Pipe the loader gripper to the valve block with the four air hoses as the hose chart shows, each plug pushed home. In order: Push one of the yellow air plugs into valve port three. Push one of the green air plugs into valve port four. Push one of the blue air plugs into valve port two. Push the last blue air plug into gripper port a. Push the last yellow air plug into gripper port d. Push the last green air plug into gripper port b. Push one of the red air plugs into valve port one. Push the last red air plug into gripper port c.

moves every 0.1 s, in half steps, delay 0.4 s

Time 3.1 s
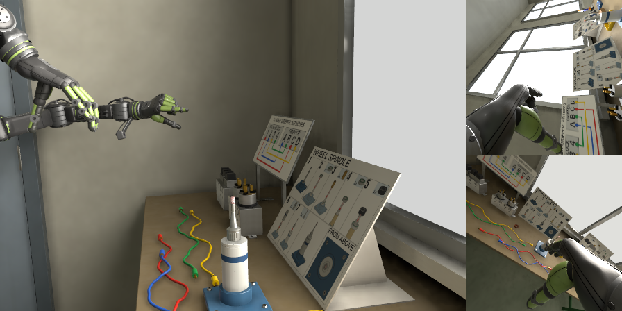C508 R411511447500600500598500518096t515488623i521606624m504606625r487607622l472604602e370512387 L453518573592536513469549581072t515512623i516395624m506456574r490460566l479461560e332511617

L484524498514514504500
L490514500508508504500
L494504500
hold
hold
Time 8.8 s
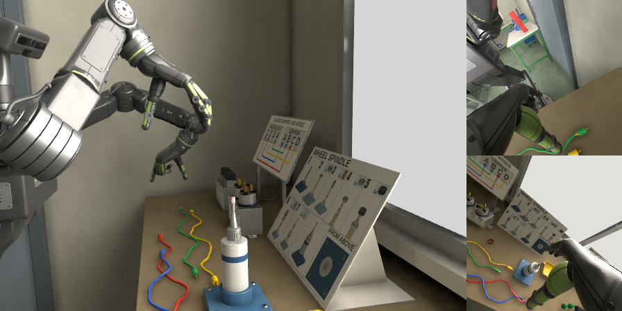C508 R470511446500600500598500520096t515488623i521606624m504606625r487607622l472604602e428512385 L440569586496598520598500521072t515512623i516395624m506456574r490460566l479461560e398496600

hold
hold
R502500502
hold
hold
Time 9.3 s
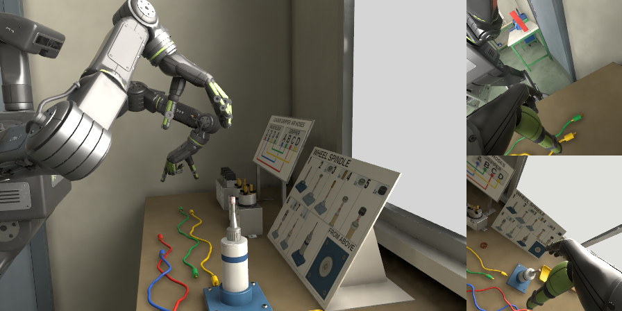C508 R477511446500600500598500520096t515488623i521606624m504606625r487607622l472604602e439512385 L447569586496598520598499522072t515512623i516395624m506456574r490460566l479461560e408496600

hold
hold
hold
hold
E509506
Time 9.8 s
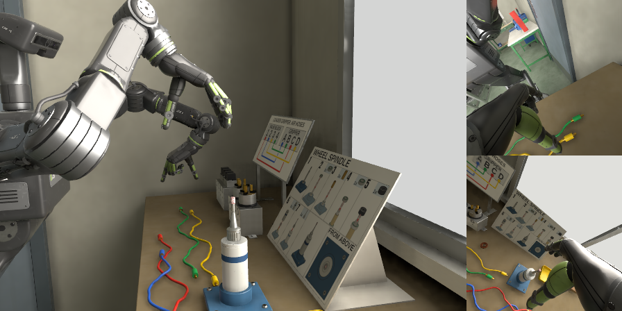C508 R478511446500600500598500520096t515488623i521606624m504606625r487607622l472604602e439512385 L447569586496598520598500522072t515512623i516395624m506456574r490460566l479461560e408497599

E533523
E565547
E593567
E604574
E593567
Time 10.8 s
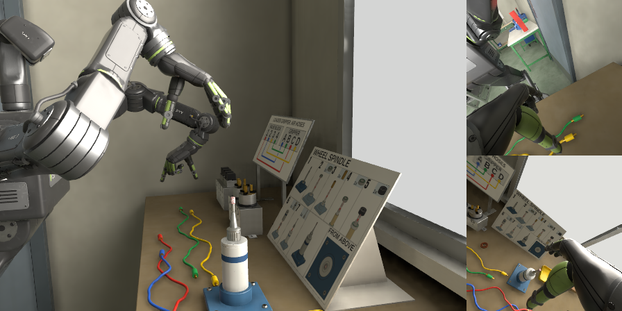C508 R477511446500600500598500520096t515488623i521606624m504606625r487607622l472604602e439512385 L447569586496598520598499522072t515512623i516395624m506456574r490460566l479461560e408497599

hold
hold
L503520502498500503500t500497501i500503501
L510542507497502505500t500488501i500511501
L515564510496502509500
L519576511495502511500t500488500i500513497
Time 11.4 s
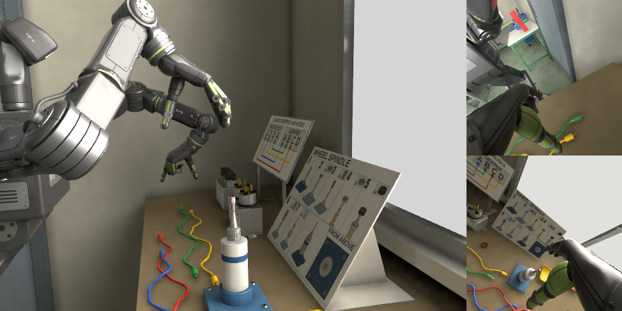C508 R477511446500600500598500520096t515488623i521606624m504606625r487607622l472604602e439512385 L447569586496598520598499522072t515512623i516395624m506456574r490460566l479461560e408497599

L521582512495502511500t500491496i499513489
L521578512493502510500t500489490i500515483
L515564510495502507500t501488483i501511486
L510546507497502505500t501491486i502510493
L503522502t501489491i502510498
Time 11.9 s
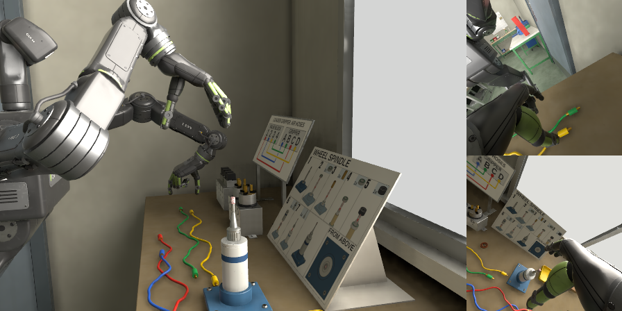C508 R478511446500600500598500520096t515488623i521606624m504606625r487607622l472604602e439512385 L451584588489598516598508520051t515498624i516410624m506456574r490460566l479461560e415506596

Lt501489497i501505500
R497498500 L497498500t500490499i500505500
Lt500499499i500502499
Lt500495498i501510496m500500497r500499498l500499498
Lt500502500i500502500m501500500r500499500l501500500
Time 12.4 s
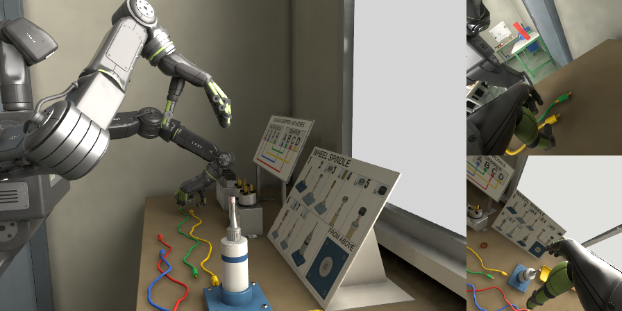C508 R477511446500600500598500520096t515488623i521606624m504606625r487607622l472604602e439512385 L454597590483598513597514519024t517481607i517429608m506456574r490460566l479461560e422520590

Lt500498500m500500501
Lt500498499i500502500m500500501r500500501
Lt501489497i502510496m500500497r500500497l500500498
Lt501499500i500499500m500500501r500501500l499500500
Lm500500501r500500501
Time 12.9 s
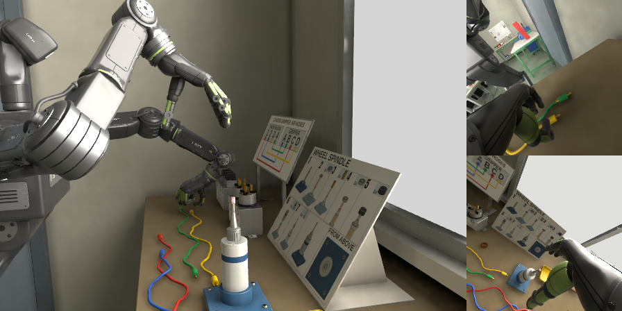C508 R478511446500600500598500520096t515488623i521606624m504606625r487607622l472604602e439512385 L454597590483598513597514519013t517474606i518436607m506456573r490459565l479461559e422519590

Lt500505502l500500501
hold
hold
L503502500501500496500
L508506499501498491500
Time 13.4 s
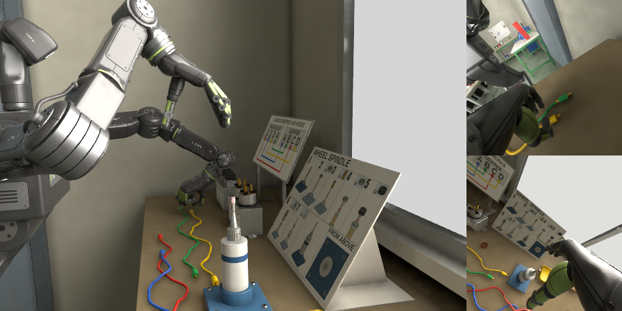C508 R477511446500600500598500520096t515488623i521606624m504606625r487607622l472604602e439512385 L454597590483598513597514519011t518471605i518435607m506457574r490460566l478461559e422519591

L511514498501496491500
L511518498501498491500
L506518499
L500514500e502520501
L497510500
L497502500500498500500
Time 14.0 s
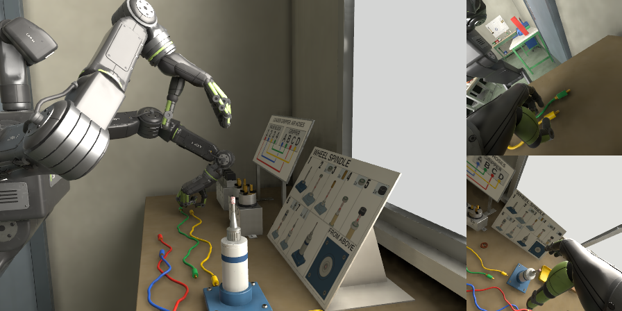C508 R477511446500600500598500520096t515488623i521606624m504606625r487607622l472604602e439512385 L456599590488598513597510520013t518473606i518434607m506457574r490460566l479461559e422520590

hold
hold
hold
L497500500
L497504500
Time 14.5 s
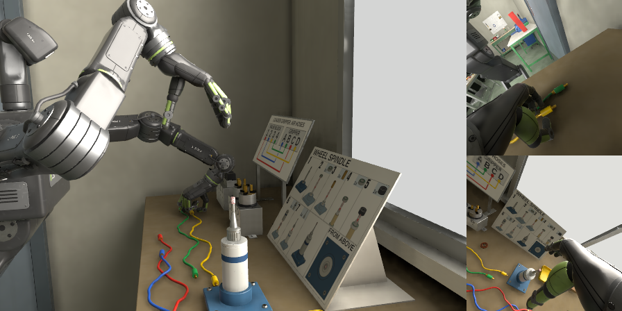C508 R477511446500600500598500520096t515488623i521606624m504606625r487607622l472604602e439512385 L457603590490599514598507521013t518473606i518434607m506457574r490460566l479461559e422523590

L497506500
L497506500
L497504500
L498504499
L498506499
L497506500
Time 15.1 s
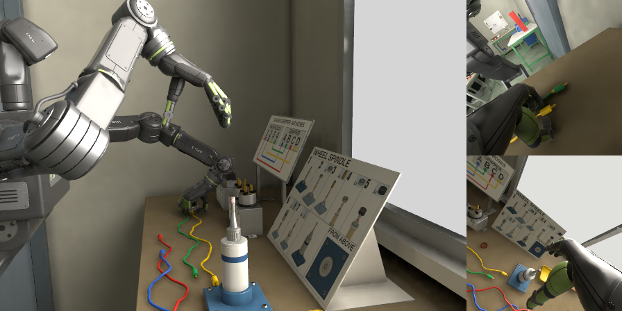C508 R477511446500600500598500520096t515488623i521606624m504606625r487607622l472604602e439512385 L457604589490599514597507521013t518473606i518434607m506457574r490460566l479461559e422524590

L497498500
hold
hold
hold
hold
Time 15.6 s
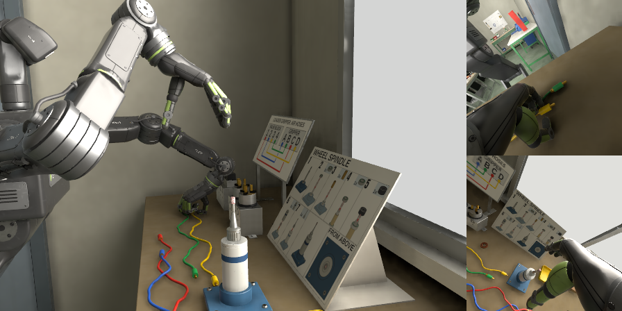C508 R477511446500600500598500520096t515488623i521606624m504606625r487607622l472604602e439512385 L457605589490599514598507521013t518473606i518434607m506457574r490460566l479461559e423525590

Li499500501
Lt500498501i500502501
Lt500495500i501505500
hold
Li501506500
Lt500498500i500505500
Li500505500
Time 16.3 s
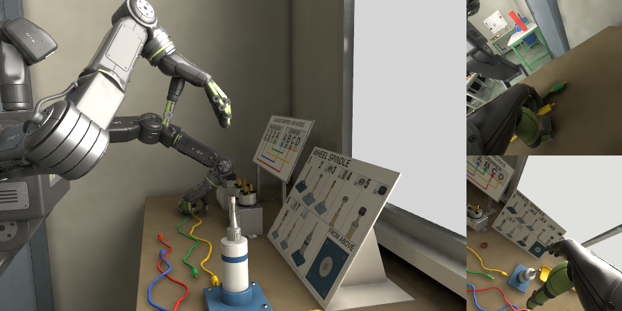C508 R477511446500600500598500520096t515488623i521606624m504606625r487607622l472604602e439512385 L457605589490599514597507521013t518473606i517434608m506457574r490460566l479461559e423524590

Lt500503500i501506499
Lt500501500i500502499
Lt500495498i501506497m500500499r500500498l500500499
Lt501489496i502508495m500500497r500500497l501500497
Lt501487494i502511494
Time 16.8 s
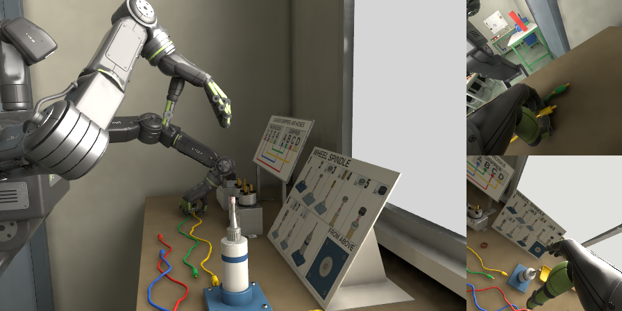C508 R477511446500600500598500520096t515488623i521606624m504606625r487607622l472604602e439512385 L457605589490598514597507521004t518467606i518440608m506457574r490460566l479461559e423524590

L497484500500502500500m500500497r500500497
L496462502500506500500m500500497r500500497l501500497
L494450505500516497500i502511494m500500497
L491454509498528496500m500500497r500500497
L492458511497536498500m500500497r500500497l500500498
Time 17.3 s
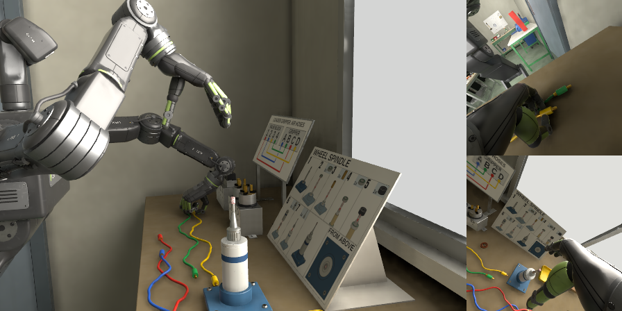C508 R478511446500600500598500520096t515488623i521606624m504606625r487607622l472604602e439512385 L457605589490599514597507521001t518466606i519443607m506456572r490460564l479461557e423525590

L492460511497538498500
L492462511497538498500m500500497r500499497l500499498
L492466514497538498500
L492474514498538499500
L491484513498538499500m500499498r499499499l500499499
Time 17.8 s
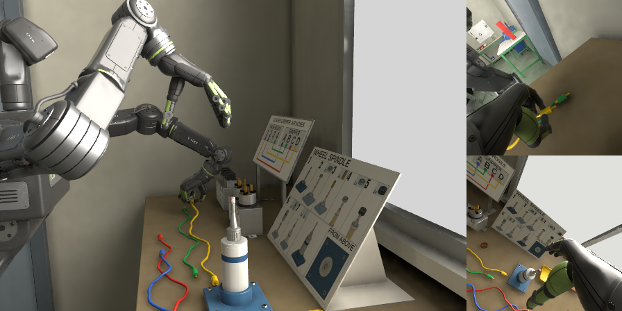C508 R477511446500600500598500520096t515488623i521606624m504606625r487607622l472604602e439512385 L456594591494599514600506502001t518465605i518443608m506456567r490460560l479461554e419516594

L490492515497538498500
L491498516497538498500
L491500516498538496500r500498499l500499499e481482513
L491500516498536496500
L491500516497536498500
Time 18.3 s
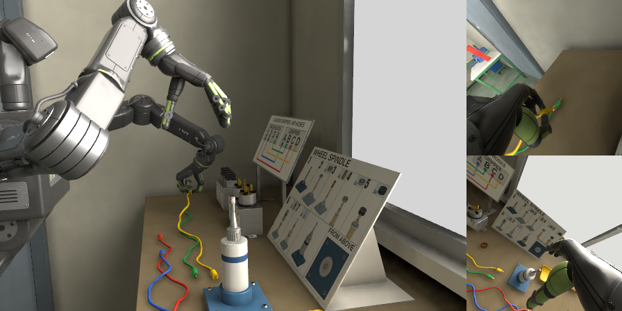C508 R477511446500600500598500520096t515488623i521606624m504606625r487607622l472604602e439512385 L455587594501599512594503466001t518465605i518443608m506456564r490459557l479460552e414508598

L491500516497538498500e470510528
L491500516497538498500e466512530
L490500517497538498500e467504526
L491500516498538496500e463508528
L491500516498538496500e458516532
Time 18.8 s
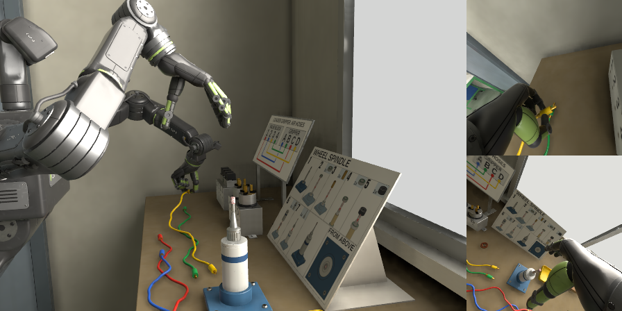C508 R477511446500600500598500520096t515488623i521606624m504606625r487607622l472604602e439512385 L453587599507600507577500436001t518465605i518443608m506455563r490457556l478458551e408504603

L491500516497538498500e456518530
L491500516497538498500e455522529
L492500511498532496500e462518522
L494500508500524497500
L497498505498514499500
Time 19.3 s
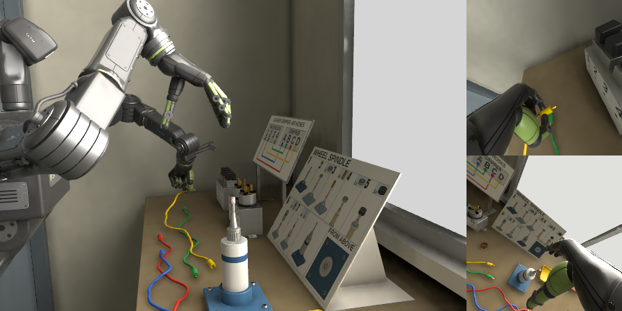C508 R477511446500600500598500520096t515488623i521606624m504606625r487607622l472604602e439512385 L451588603511599501549496413001t518465605i518443608m506455563r490457556l478458550e398507611

hold
hold
hold
hold
L497498500
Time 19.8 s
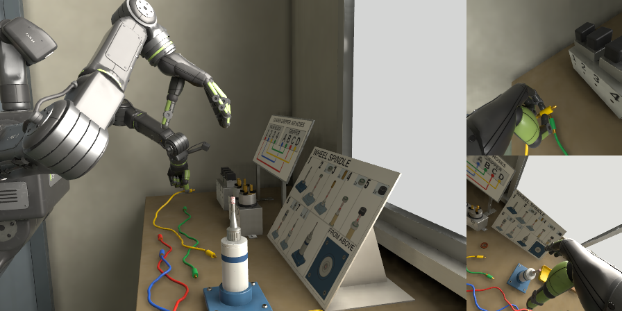C508 R477511446500600500598500520096t515488623i521606624m504606625r487607622l472604602e439512385 L450588605512599496525493403001t518465605i518443608m506455563r490457556l478458550e389510616

hold
hold
L498498499
hold
hold
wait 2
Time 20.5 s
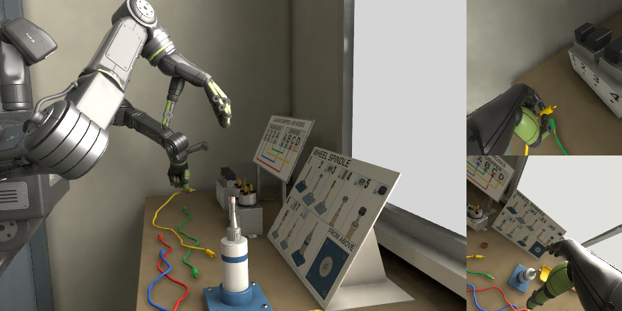C508 R477511446500600500598500520096t515488623i521606624m504606625r487607622l472604602e439512385 L450588606512599496525493403001t518465605i518443608m506455563r490457556l478458550e388510617

hold
hold
hold
hold
hold
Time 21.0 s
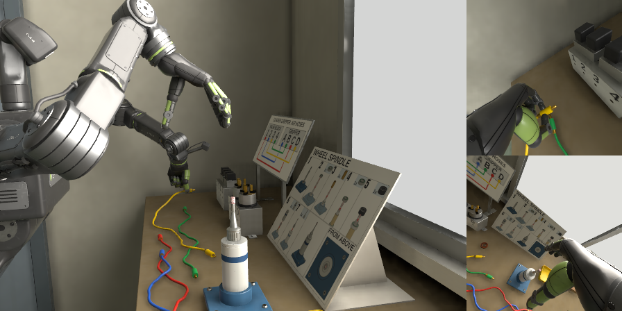C508 R477511446500600500598500520096t515488623i521606624m504606625r487607622l472604602e439512385 L450588606512599496525493403001t518465605i518443608m506455563r490457556l478458550e388510616

hold
hold
hold
hold
L516504509500502500500
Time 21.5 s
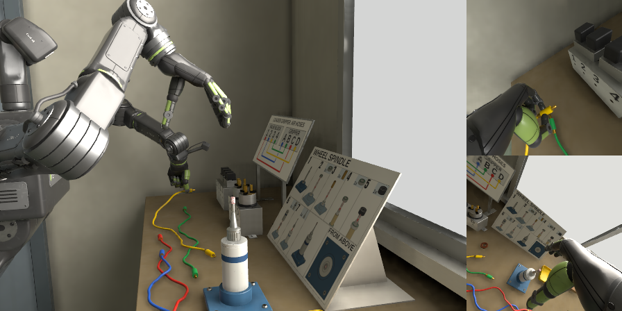C508 R477511446500600500598500520096t515488623i521606624m504606625r487607622l472604602e439512385 L450588606512599496525493403001t518465605i518443608m506455563r490457556l478458550e388510616

L536512518
L554520524502502501500e538520485
L562524527e545528481
L554522521e540526482
L541516512e532514483
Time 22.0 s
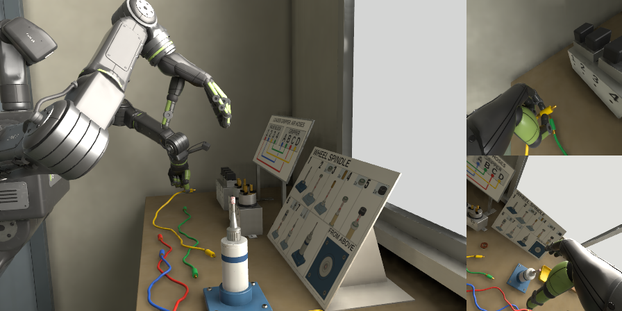C508 R477511446500600500598500520096t515488623i521606624m504606625r487607622l472604602e439512385 L451589606512599495524493403001t518465605i518443608m506455563r490457556l478458550e389511616

L519506504
hold
L498496499
hold
hold
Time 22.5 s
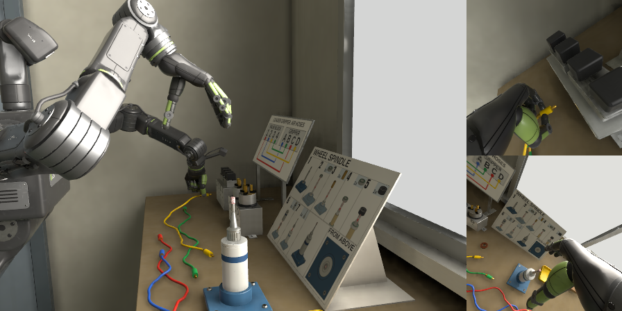C508 R478511446500600500598500520096t515488623i521606624m504606625r487607622l472604602e439512385 L466595612511599496524493403001t518465605i518443608m506455563r490457556l478458550e399516612

hold
hold
hold
hold
hold
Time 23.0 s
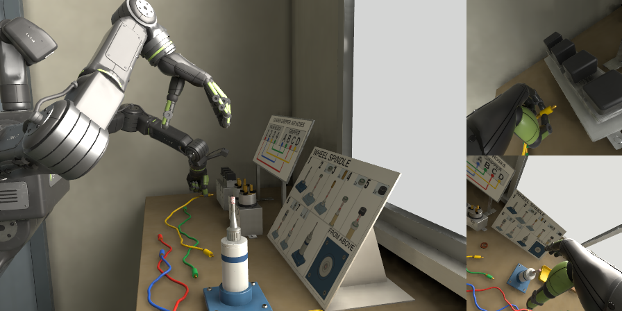C508 R477511446500600500598500520096t515488623i521606624m504606625r487607622l472604602e439512385 L466595612511599496524494403001t518465605i518443608m506455563r490457556l478458550e400516611

hold
hold
hold
hold
hold
hold
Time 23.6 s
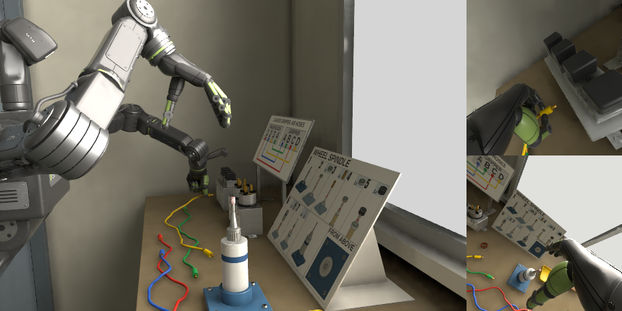C508 R477511446500600500598500520096t515488623i521606624m504606625r487607622l472604602e439512385 L466595612511599496524494403001t518465605i518443608m506455563r490457556l478458550e400516611

hold
hold
hold
hold
hold
L519498504499500502500
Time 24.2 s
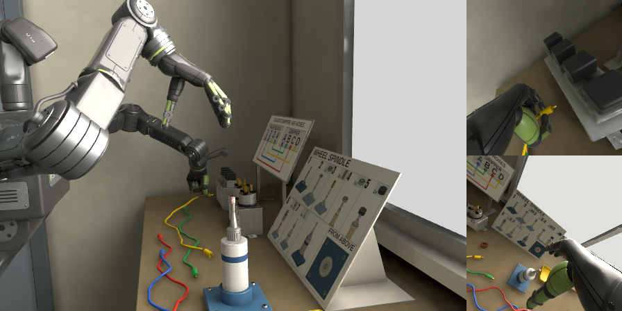C508 R477511446500600500598500520096t515488623i521606624m504606625r487607622l472604602e439512385 L466595612511599496524493403001t518465605i518443608m506455563r490457556l478458550e400516611

L536498508
L533498506499502502500
L518498503
L512496504
L512496504
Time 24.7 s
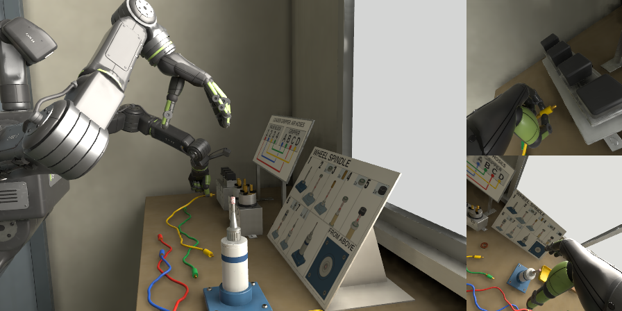C508 R477511446500600500598500520096t515488623i521606624m504606625r487607622l472604602e439512385 L469595613511599496524493403001t518465605i518443608m506455563r490457556l478458550e401516610

L509498501
L504498501
hold
hold
L510496503t502484492i504517489l500500501
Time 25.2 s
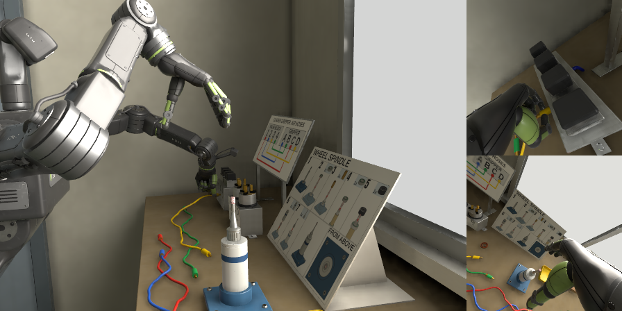C508 R477511446500600500598500520096t515488623i521606624m504606625r487607622l472604602e439512385 L474595614510599495523493403001t517465605i518443608m506455563r490457556l478458550e405517607

L521496505t503479488i505521485
L524496505i505521484
L527496504500500497500t505478487i505522484
L527496504i505522483
L525496503i505522484
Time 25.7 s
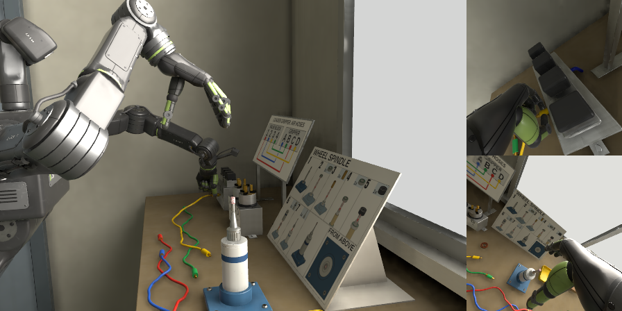C508 R477511446500600500598500520096t515488623i521606624m504606625r487607622l472604602e439512385 L475595614510599495523493403001t516465605i518443608m506455563r490457556l478458551e406517607

L522496503
L518496503
L504496501
L494496498
L494496498
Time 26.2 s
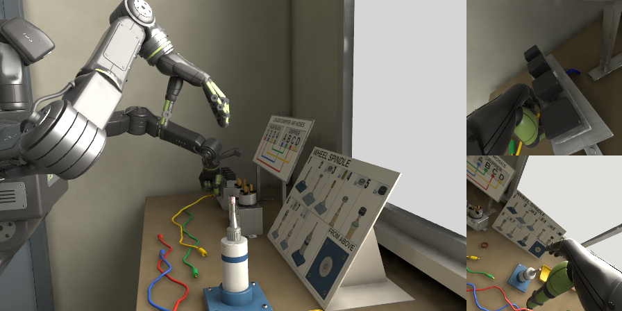C508 R477510446501600500598499520096t515488623i521606624m504606625r487607622l472604602e439512385 L478595615510599495524493403000t512464605i518443608m506455563r490457556l478458551e409518605

L497496498
hold
hold
Lt505483490i504517488
Lt501494497i501507497
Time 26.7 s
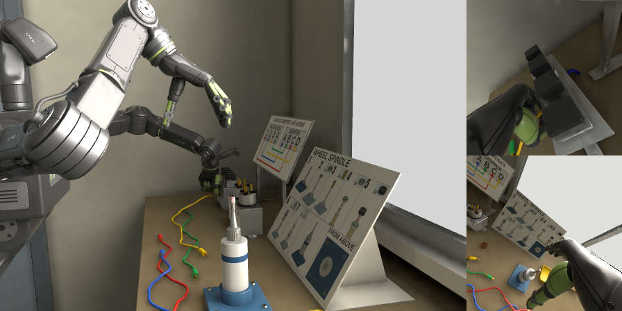C508 R478511446500600500598500520096t515488623i521606624m504606625r487607622l472604602e439512385 L477595615511599495523493403000t514464605i519443608m506455563r490457556l478458551e408518606

Lt500501500i500499500
Lt500503500i500497500
Lt500505500i500496499
Lt501510501i499491499m500501505r500502503l501502502
Lt502508501m500502507r500503504l500501503
Lt503503501i499495500m500501509r500502507l501502505
